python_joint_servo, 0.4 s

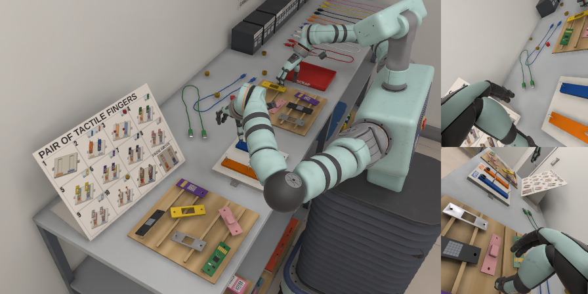R joints 46 79 -29 121 114 -71 6, 445 -223 950, 1 0 -100, 47 88 1, 47, tips 12 10 104, 17 69 105, 3 69 105. L joints 61 95 -31 128 111 -77 53, 445 257 1052, 0 0 -100, -91 42 0, 81, tips 13 10 103, 18 -89 104, 3 -90 105. Torso joints 210. Base. Camera 11 1097 1847, 36 -64 -68, -87 -50 1
right.servo_j([0.795, 1.375, -0.515, 2.111, 1.997, -1.243, 0.102])
right.gripper.move(0.047)
right.move_thumb(0.012, 0.010, 0.104)
right.move_index(0.017, 0.069, 0.105)
right.move_middle(0.003, 0.069, 0.105)
left.servo_j([1.059, 1.653, -0.549, 2.241, 1.932, -1.341, 0.930])
left.gripper.move(0.081)
left.move_thumb(0.013, 0.010, 0.103)
left.move_index(0.018, -0.089, 0.104)
left.move_middle(0.003, -0.090, 0.105)
torso.move(0.210)
base.move(0.000, 0.000, 0.000)

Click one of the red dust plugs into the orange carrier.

right.servo_j([0.772, 1.407, -0.497, 2.091, 2.027, -1.238, 0.076])
right.move_index(0.017, 0.070, 0.106)
left.servo_j([1.061, 1.652, -0.550, 2.241, 1.932, -1.343, 0.932])
